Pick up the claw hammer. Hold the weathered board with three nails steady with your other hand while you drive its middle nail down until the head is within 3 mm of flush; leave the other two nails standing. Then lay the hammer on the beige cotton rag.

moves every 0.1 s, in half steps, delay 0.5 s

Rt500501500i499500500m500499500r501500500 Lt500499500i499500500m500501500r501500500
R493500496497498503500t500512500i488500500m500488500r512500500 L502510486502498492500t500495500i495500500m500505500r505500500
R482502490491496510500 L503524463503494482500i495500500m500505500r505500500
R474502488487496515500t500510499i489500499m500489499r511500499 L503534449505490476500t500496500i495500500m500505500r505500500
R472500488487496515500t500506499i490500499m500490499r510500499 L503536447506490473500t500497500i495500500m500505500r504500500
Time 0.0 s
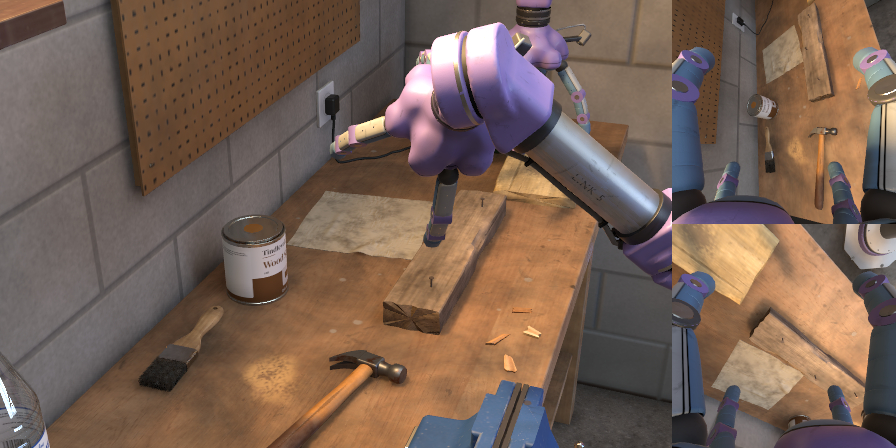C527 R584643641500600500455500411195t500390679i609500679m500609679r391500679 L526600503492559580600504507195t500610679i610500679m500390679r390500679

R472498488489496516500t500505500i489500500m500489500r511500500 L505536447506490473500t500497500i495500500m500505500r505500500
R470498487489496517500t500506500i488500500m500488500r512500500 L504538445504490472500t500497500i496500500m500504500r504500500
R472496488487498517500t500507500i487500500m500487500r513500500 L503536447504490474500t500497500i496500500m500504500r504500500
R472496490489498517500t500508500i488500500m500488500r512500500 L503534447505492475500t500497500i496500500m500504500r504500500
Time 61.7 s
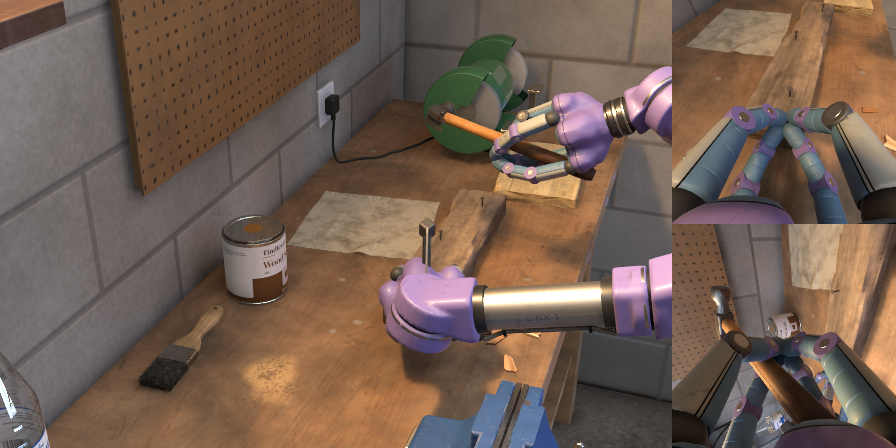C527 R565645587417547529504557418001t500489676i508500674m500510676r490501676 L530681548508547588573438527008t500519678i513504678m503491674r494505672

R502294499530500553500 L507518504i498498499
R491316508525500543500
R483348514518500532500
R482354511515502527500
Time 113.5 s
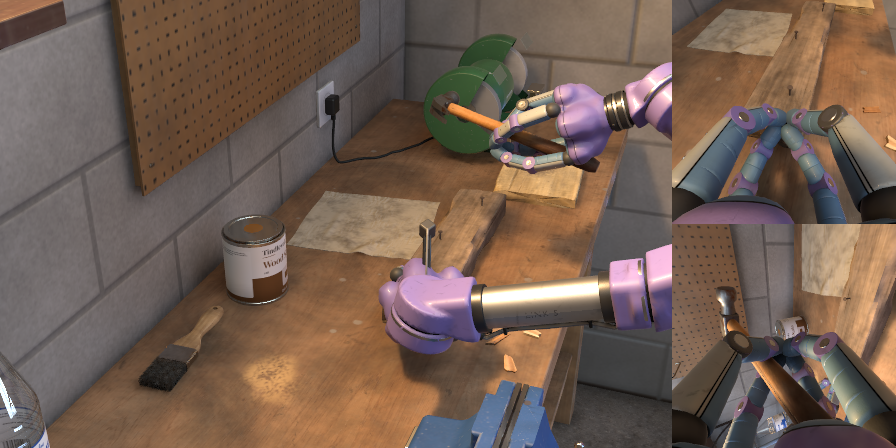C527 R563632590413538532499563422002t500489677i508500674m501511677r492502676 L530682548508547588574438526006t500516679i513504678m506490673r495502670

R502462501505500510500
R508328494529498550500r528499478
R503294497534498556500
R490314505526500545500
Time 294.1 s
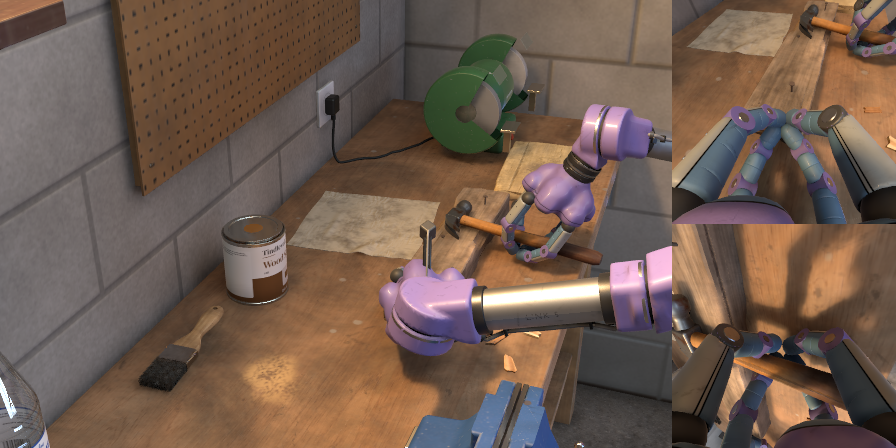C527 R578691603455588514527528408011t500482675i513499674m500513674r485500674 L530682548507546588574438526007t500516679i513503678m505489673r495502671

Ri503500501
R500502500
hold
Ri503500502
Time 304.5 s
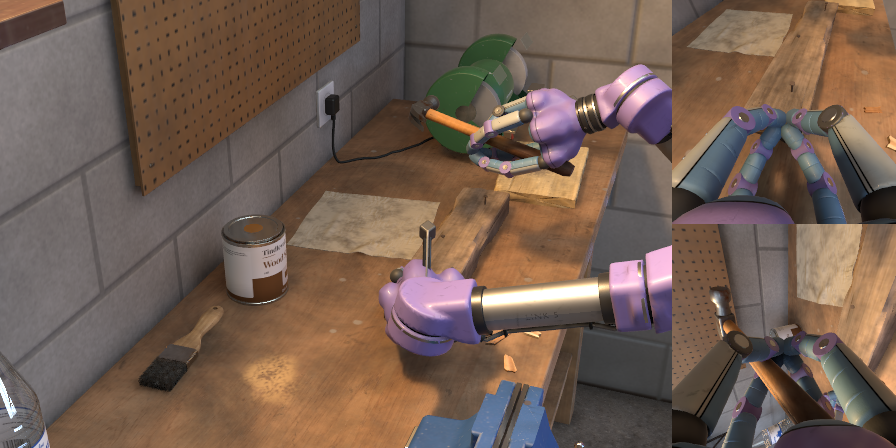C527 R557645596417546532504561421000t500490676i509500676m500509676r490500676 L530682548508546588574438526007t500516679i513503678m505489673r495502671

R424224538534500560500m500469476r530498477
R443292531524500540500
R494472505504500507500
R546650478488500478500i470500477 Lr492497505
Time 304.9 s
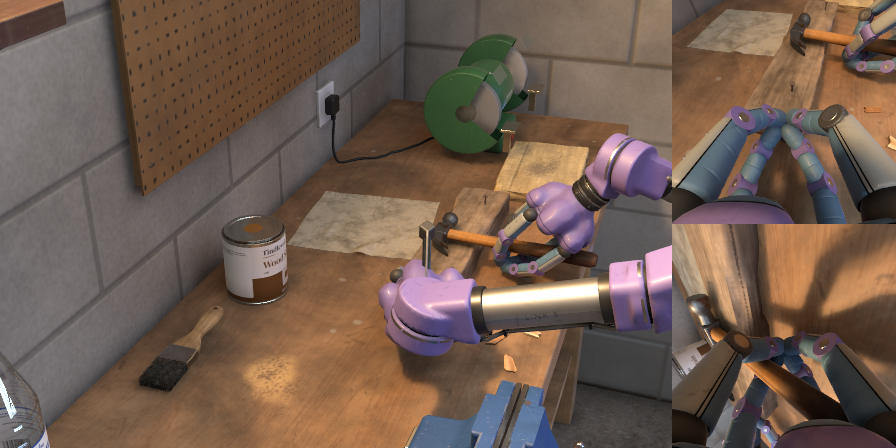C527 R570689590438575520521541411000t500490676i509499676m500509676r490500676 L530682548508546588574438526007t500516679i513504678m505490673r495503671

R573760463472500448500r530500477
R579788459457500427500
R534626483479500467500
R469378520521500535500
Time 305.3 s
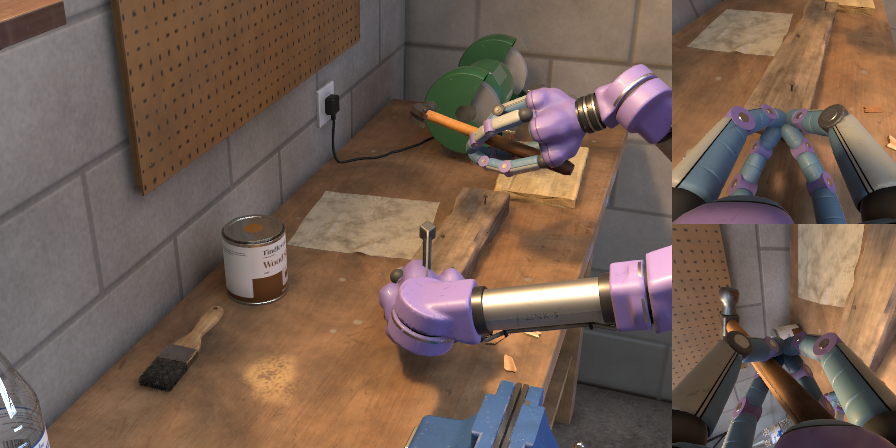C527 R555638597415542532501563422000t500490676i509500676m500509676r490500676 L530682548508546588574438526008t500517679i513503678m505489673r496503672

R431242536538500563500
R424228538533500558500
R450324527521502535500
R507512498501502502500 Lr491497505
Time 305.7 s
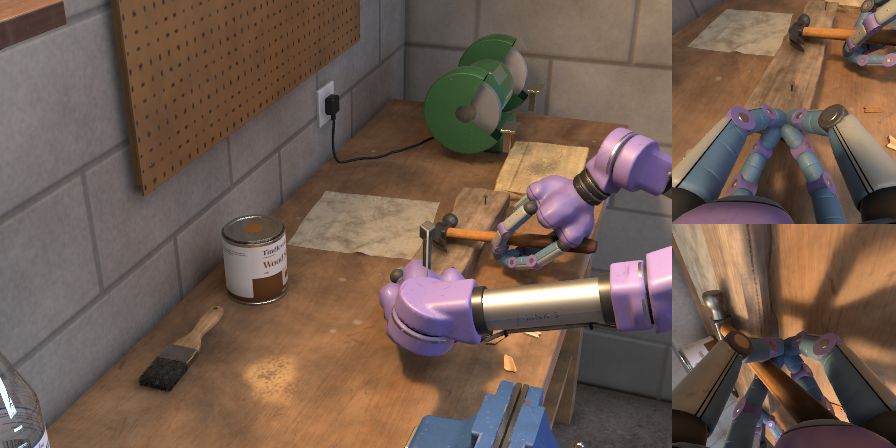C527 R570690590439577519522540411000t500490676i509500676m500509676r490500676 L530682548508546588574438526008t500517679i513503678m505489673r496503672

R552680474483500472500
R575772464467500442500 Lt500495498
R574774461458500429500 Lr491497505
R522578488487500480500i471500477
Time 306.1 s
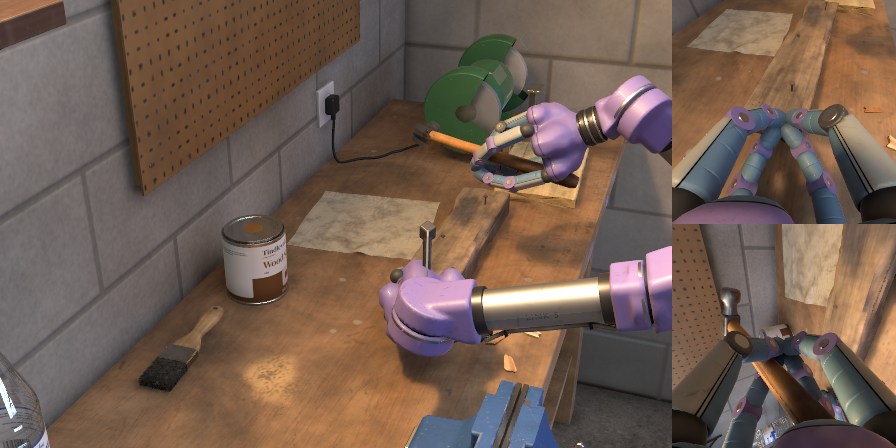C527 R556641597416544532503562422000t500490676i509500676m500509676r490501676 L530682548507546588574438526008t500517679i513503678m505489673r496503672

R460338524526500545500 Lt500495497
R430232538537500565500r529500478
R426232539532500555500 Lm494496503
R460358522
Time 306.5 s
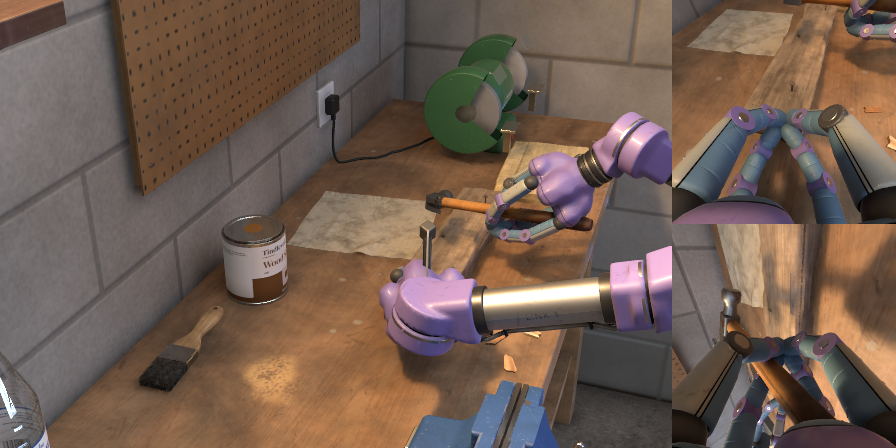C527 R567681591432570523518546413000t500490676i509500676m500509676r490501676 L530682548507546588574438526008t500517679i513503678m505489673r495503672

R517550492497502495500 Lr491496505
R559704471481502465500
R576778462464500437500
R567744464463500435500
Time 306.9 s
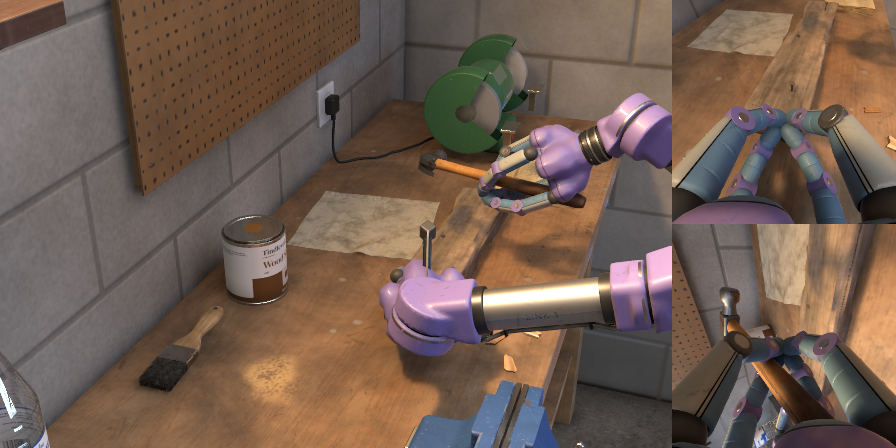C527 R559651595418549530506559420000t500490676i509500676m500509676r490501676 L530682548507546588574438526008t500516679i513503678m505489673r495503672

R509526497496500493500 Li497498498
R450308529530500553500
R426228539537500565500 Lt500496498i497498499
R427244537530500553500
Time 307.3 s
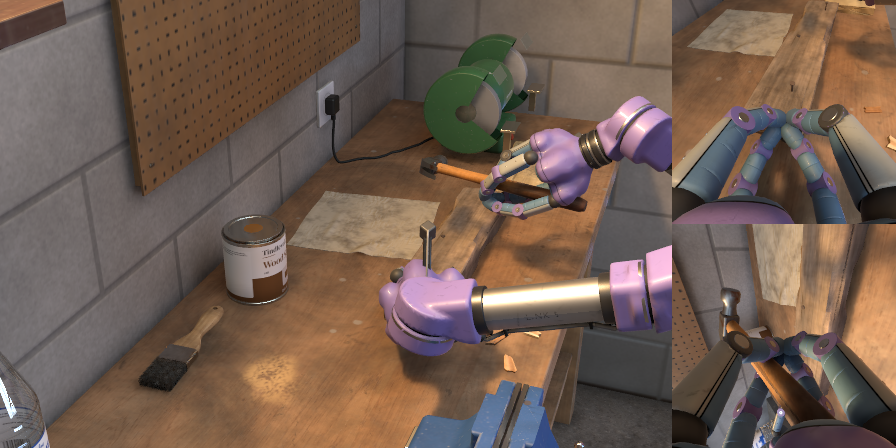C527 R564667593425560528512553416000t500490676i509500676m500509676r490501676 L530682548507546588574438526008t500517679i512503678m505489673r495503672

R470394516513500520500
R529588488493500488500
R565728469476500460500
R578784461461500434500
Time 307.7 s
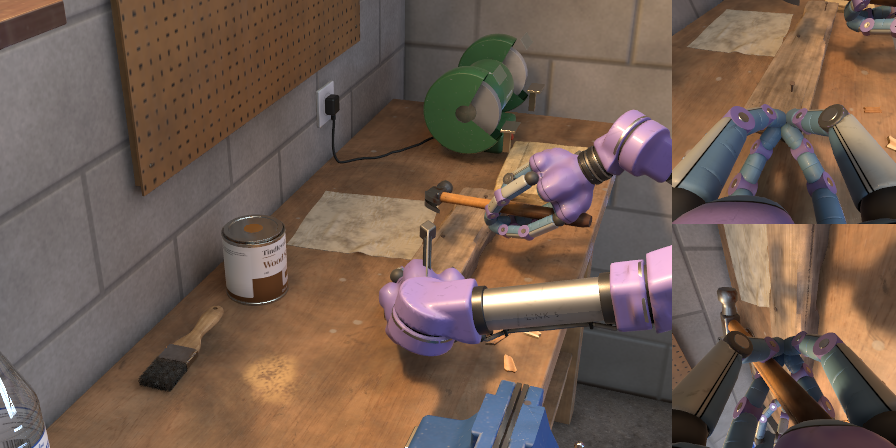C527 R562662594422556529510556417000t500490676i509500676m500509676r490501676 L530682548507546588574438526008t500516679i512503678m505489673r495503672

R569720464468500440500 Lm495496503
R532512482499500496500
R498332499528500548500
R490322505529500550500
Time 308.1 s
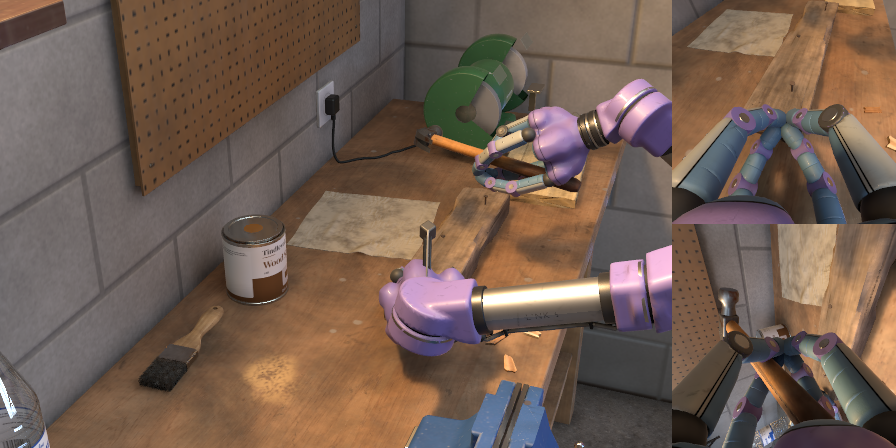C527 R560656595420552530508558419000t500490676i509500676m500509676r490501676 L530682548507546588574438526008t500517679i512503678m505489673r495503672

R494406505517500528500
hold
hold
hold
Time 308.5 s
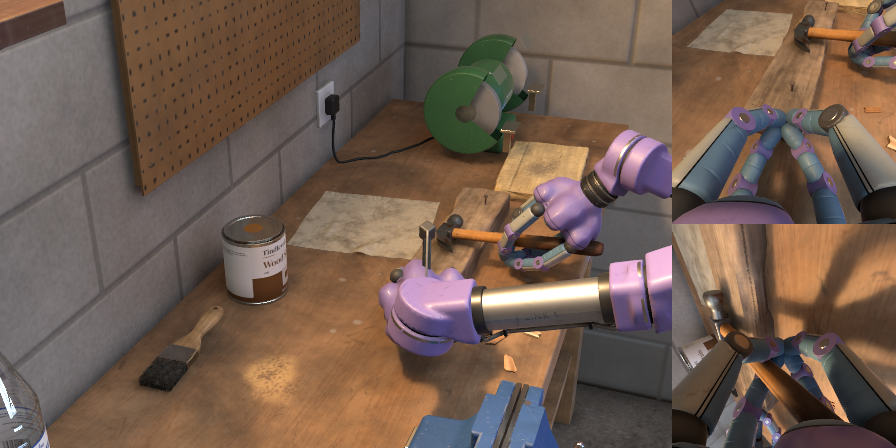C527 R571680589432569523518547413000t500490676i509500676m500509676r490502676 L530682548508546588574438526008t500517679i512503678m505489673r495503672

hold
hold
hold
hold
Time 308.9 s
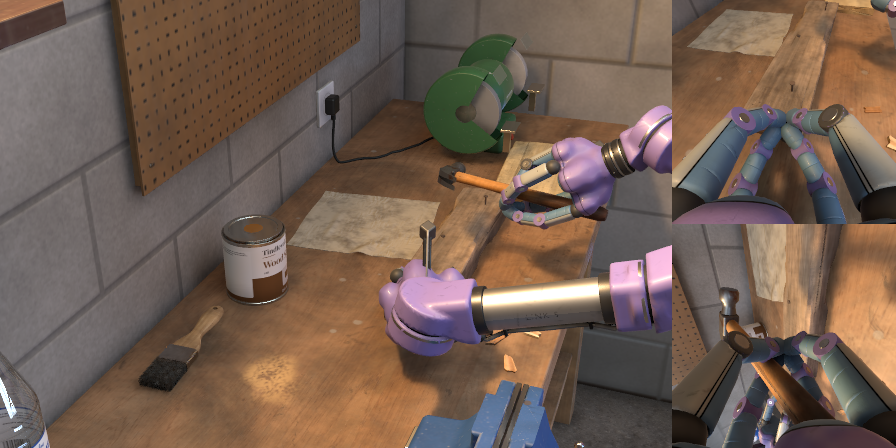C527 R570662590421554529509557419000t500490676i509500676m500509676r490501676 L530682548507546588574438526008t500517679i512503678m505489673r495503672

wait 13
Li497497498
hold
hold
hold
hold
hold
Li497498498
hold
hold
hold
hold
hold
hold
hold
hold
hold
hold
R465442521512502510500 Lm494496503
R427388541523502515500
R410362551526504518500 Li497498499r492497505
R426390545523504513500
R484512512509502497500
R546652480492500477500
R583744460474500455500 Lt500495497
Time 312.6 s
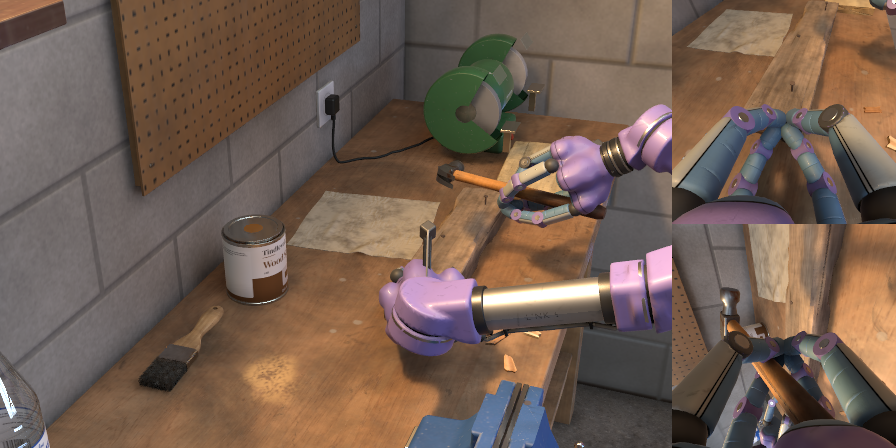C527 R567658591421552531508559420000t500490676i509500676m500509676r490501676 L530682548507546588574438526008t500517679i512503678m505489673r495503672

R594782451460500430500
R555666470474500455500
R475424513512500522500
R423264542534500560500 Li497498498
